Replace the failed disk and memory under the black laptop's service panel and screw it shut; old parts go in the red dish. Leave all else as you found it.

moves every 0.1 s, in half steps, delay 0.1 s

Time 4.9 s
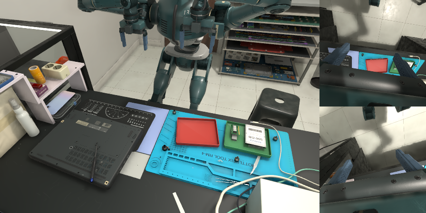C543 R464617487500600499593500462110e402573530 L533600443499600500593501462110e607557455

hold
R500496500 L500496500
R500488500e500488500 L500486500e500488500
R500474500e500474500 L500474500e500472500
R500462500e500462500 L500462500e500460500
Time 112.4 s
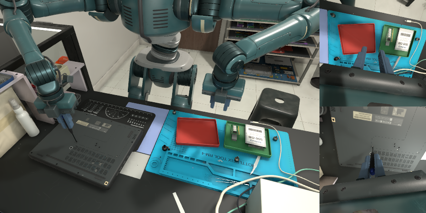C543 R417629366500600501598500518010e378552426 L546617374511596526593499464031e606550393

R499492501499478499500
R500492500500542500500
R500494500501592501500
R500500500501616501500e503492497
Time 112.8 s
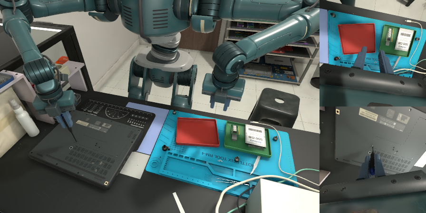C543 R417628366501600501600499497010e378552427 L546617374511596526593499464031e606550393

R500500500501620501500
R501500499501622501500
R500500500501620501500e503492497
R500500500501620501500
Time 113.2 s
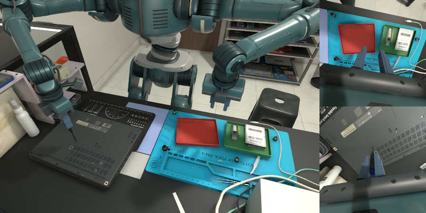C543 R417628366500600501569500428010e378550426 L546617374511596526593499464031e606550393

R500500500500622503500
R500500500500622503500e504490496
R500500500501620501500
R500500500501620501500
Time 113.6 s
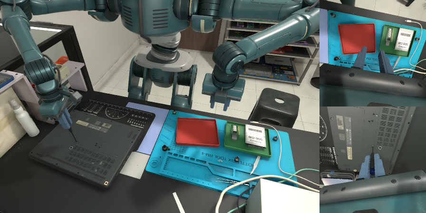C543 R417628366500600501476501403010e379548426 L546617374511596526593499464031e606549393

R500500500501620501500
R500500500501620501500e503486500
R500500500501620501500
R501500499500622503500
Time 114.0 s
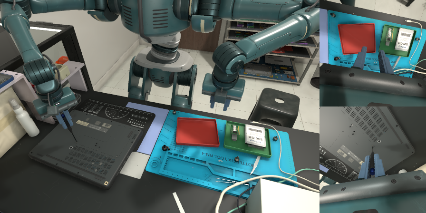C543 R417628366500600501416501446010e379547425 L546617374511596526593499464031e606549393

R500500500500622503500
R500500500501622501500
R500500500501620501500e506486497
R500500500501620501500
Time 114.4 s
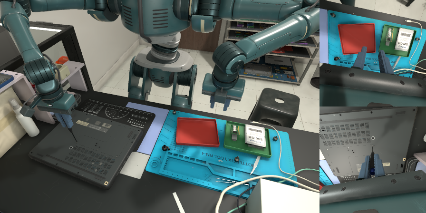C543 R417628366500600501409500542010e381544425 L546617374511596526593499464031e606549393

R500498500501620501500
R500500500501622501500
R500500500501620501500e509480498
R500500500501620501500
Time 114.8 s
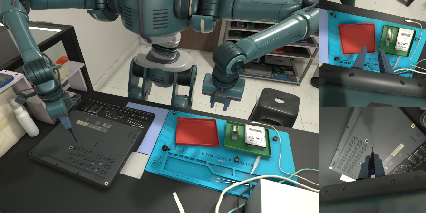C543 R417628366501600501476499597010e382541424 L546617374511596526593499464031e606550393

R500500500501620501500
R500500500501620501500
R500500500501612501500
R500500500501570501500
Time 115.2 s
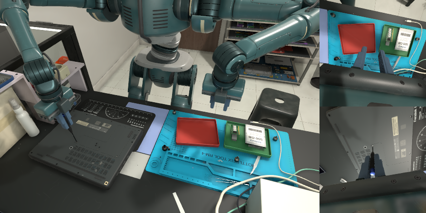C543 R417628366501600501558499582010e384538423 L546617374511596526593499464031e606550393

R500500500500528500500
hold
hold
R499506501
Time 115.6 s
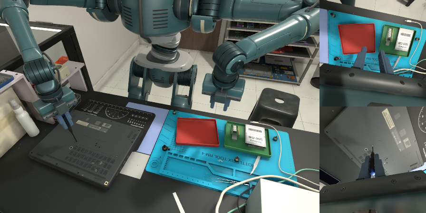C543 R417628366501600501567499574010e384538423 L546617374511596526593499464031e606550393

R499514501500490500500
R500512500500450500500
R500508500499406499500
R500508500499384499500
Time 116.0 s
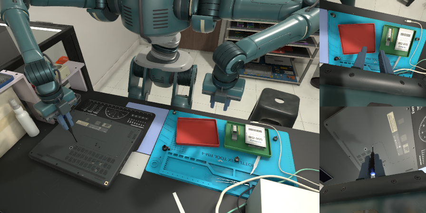C543 R417629366500600501548499588010e384539423 L546617374511596525593499464031e606550393

R500508500499378499500
R500508500499378499500e494512503
R500508500499378499500e494512503
R500508500499378499500e493514504
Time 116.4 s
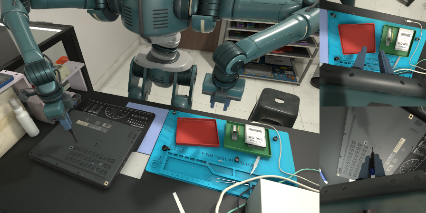C543 R417629366500600501453499588010e382543424 L546617374511596525593499464031e606549393

R500508500497378497500e493514504
R500508500497376497500
R500508500499376499500
R500508500499378499500
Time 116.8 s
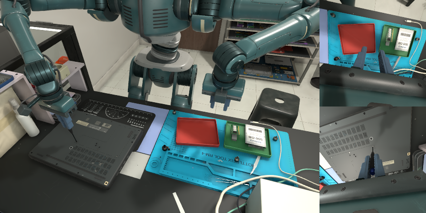C543 R417629366500600501405500530010e381544424 L546617374511596525593499464031e606549393

R500508500499378499500
R500508500499378499500
R500508500500378497500e497508503
R500508500499378496500e497506503
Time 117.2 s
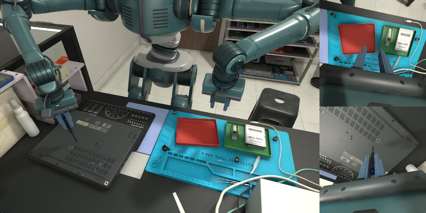C543 R417629366500600501423501437010e380547425 L546617374511596525593499464031e606550393

R500508500497376497500
R501508501499378499500
R500506500499378499500
R499506501500378497500
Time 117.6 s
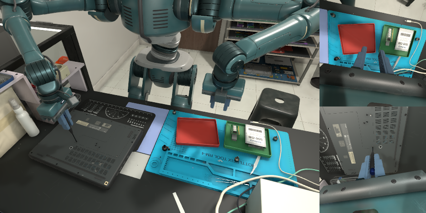C543 R417629366500600501500501400010e379549425 L546617374511596525593499464031e606550393

R499506501500376497500e497506503
R499506501499378499500
R500506500499376499500
R500506500499376499500
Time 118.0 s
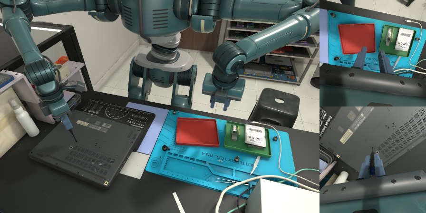C543 R417629366500600501578500437010e378551426 L546617374511596525593499464031e606550393

R500506500499378499500
R499506501499378499500e499504501
R499506501499386499500
R500500500500428500500
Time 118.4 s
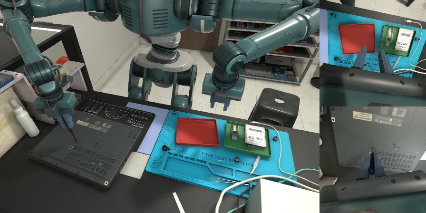C543 R417629366501600501598499519010e378552426 L546617374511596525593499464031e606549393

R500492500500480500500
R500490500500542500500
R500494500501592501500
R500500500501614501500e504490496
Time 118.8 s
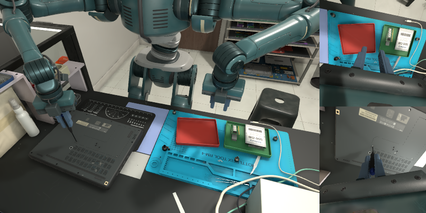C543 R417628366500600501600500496010e378551426 L546617374511596526593499464031e606549393

R500500500501620501500
R500500500501622501500
R500500500501620501500
R500500500501620501500
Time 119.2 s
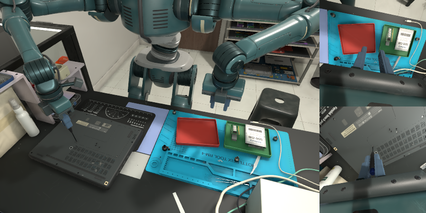C543 R417628366500600501561501420010e378550426 L546617374511596526593499464031e606550393

R500500500501620501500e504490496
R500500500500620503500
R501500499500620503500
R500500500501622501500
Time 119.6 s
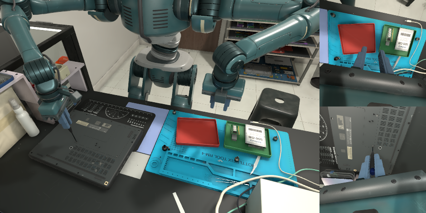C543 R417628366500600501488501401010e379548426 L546617374511596526593499464031e606550393

R500500500501622501500e503486500
R500500500501620501500
R501500499501620501500
R500500500501620501500
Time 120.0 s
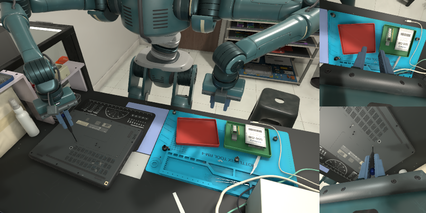C543 R417628366500600501410501456010e380546425 L546617374511596526593499464031e606550393

R500500500500622503500
R500500500501620501500e506484497
R500500500501620501500
R499498499501620501500
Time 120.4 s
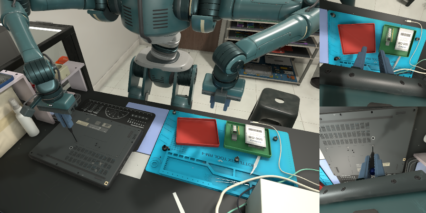C543 R417628366501600501405500532010e381544425 L546617374511596526593499464031e606549393

R500500500501620501500
R500500500501622501500
R499500501501622501500e509480498
R500500500501620501500
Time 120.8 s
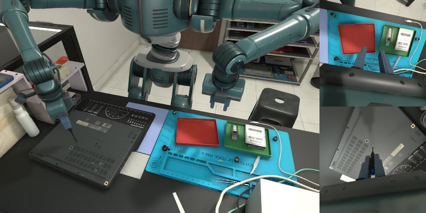C543 R417628366501600501465500594010e382542424 L546617374511596526593499464031e606549393

R500500500501620501500e500500500
R500500500501620501500
R499500501501614501500
R500500500501570501500
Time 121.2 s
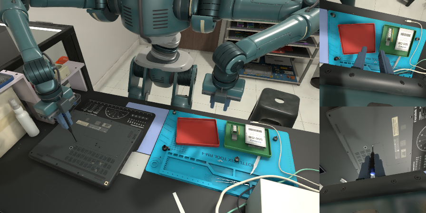C543 R416628366500600500558500582010e383539424 L546617374511596526593499464031e606550393

R503500500500526500500
hold
R500500500500500500500
hold
R500508500
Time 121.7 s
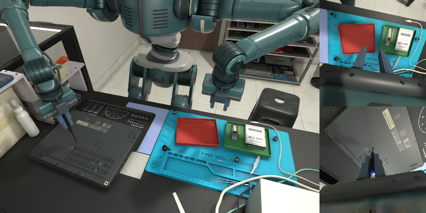C543 R417628366500600500567499574010e383539424 L546617374511596526593499464031e606550393

R500514500500492500500
R499512501500452500500
R499508501499406499500
R499508501499382499500
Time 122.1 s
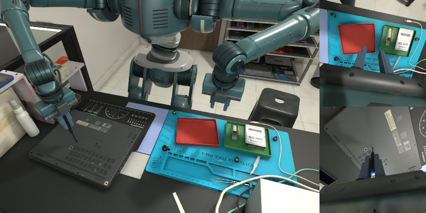C543 R417629366500600501548499588010e382541424 L546617374511596525593499464031e606550393

R500508500499378499500
R499508499499380499500
R497508500499378499500
R499508501499378499500
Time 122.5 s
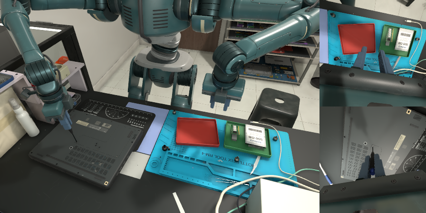C543 R417629366500600501463499593010e381545425 L546617374511596525593499464031e606550393

R500508500499378499500e499510499
R500508500499376499500e497506503
R500508500499378499500e496508504
R499508501499378499500
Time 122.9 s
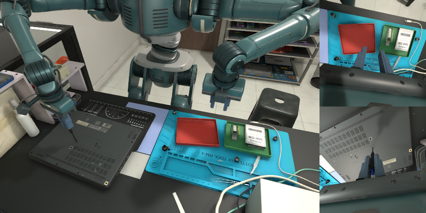C543 R417629366500600501404500530010e380546425 L546617374511596526593499464031e606550393

R499508501499378499500
R499508501499378499500
R500508500499376499500
R499508499500378497500e497508503
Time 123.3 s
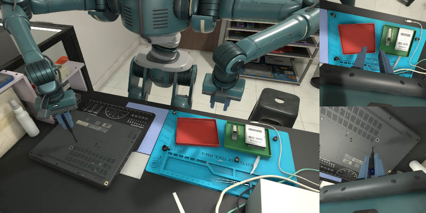C543 R417629366500600501411500454010e379548425 L546617374511596525593499464031e606550393

R499506499500378497500e499504501
R500506500497378497500
R500506500497378497500
R500506500499378499500
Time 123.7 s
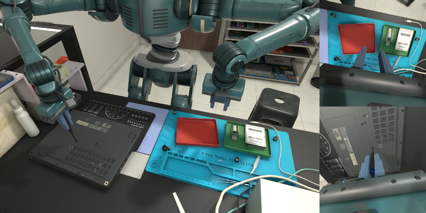C543 R417629366500600501479501402010e379549426 L546617374511596525593499464031e606550393

R500506500499376499500
R499506501499376499500e497506503
R499506501500378497500
R499506501500378497500
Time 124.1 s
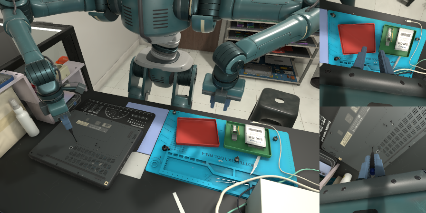C543 R417629366500600501563500422010e378551426 L546617374511596525593499464031e606549393

R499506501499378499500
R499506501499378499500e499506501
R499506501499386499500
R500500500500426500500
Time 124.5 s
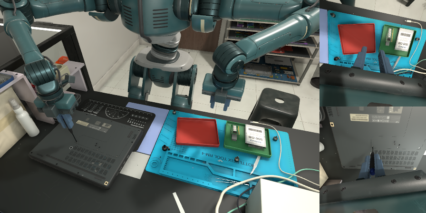C543 R417629366501600501599499510010e378553427 L546617374511596525593499464031e606550393

R500492500500480500500
R500490500501544501500
R500494500501592501500e503490497
R500500500501614501500
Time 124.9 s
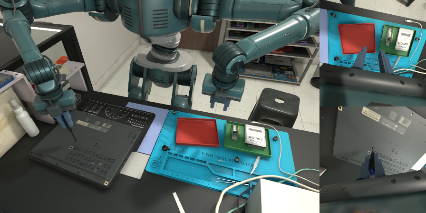C543 R417628366500600501600500508010e378552426 L546617374511596526593499464031e606550393

R500500500501620501500
R500500500501622501500e503492497
R500500500500622503500
R500500500500620503500
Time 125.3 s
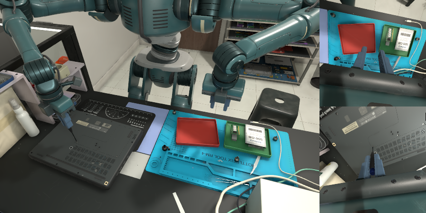C543 R417628366500600501577501436010e378551426 L546617374511596526593499464031e606550393

R500500500500620500500
R500500500500620500500e503492497
R500500500501620501500
R500500500501622501500
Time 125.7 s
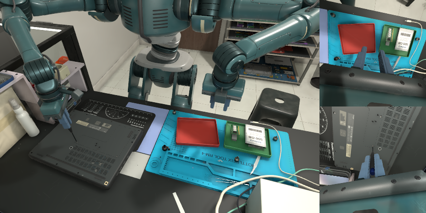C543 R417628366500600501489501401010e379549426 L546617374511596526593499464031e606550393

R499500499501622501500
R499500499501620501500e506490495
R500500500501620501500
R500500500500620503500
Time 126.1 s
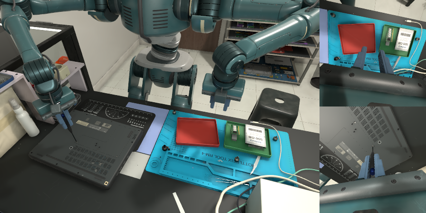C543 R416628366501600501422501437010e379548426 L546617374511596526593499464031e606550393

R500500500501620501500
R500500500501622501500e506484497
R500500500501622501500
R500498500501620501500
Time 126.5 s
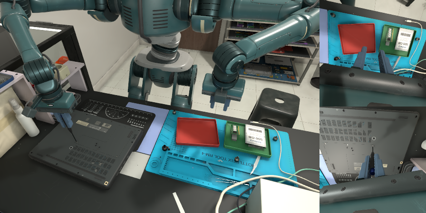C543 R416628366500600500405500531010e380544425 L546617374511596526593499464031e606550393

R500498500501620501500
R500500500501620501500
R500502500501620501500
R500500500501620501500e509484495
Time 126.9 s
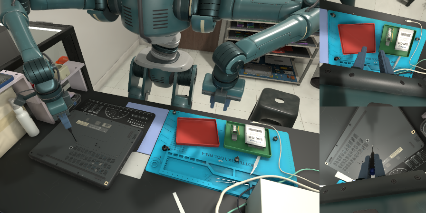C543 R416628366500600500464500593010e381543425 L546617374511596526593499464031e606550393

R500500500501622501500
R500500500501620501500
R501500501501612501500
R500498500501572501500
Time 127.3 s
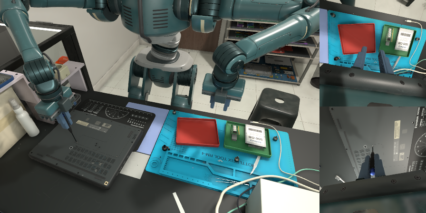C543 R416628366500600500539499592010e382540424 L546617374511596526593499464031e606550393

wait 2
R500500500500500500500
hold
R500502500
R500510500
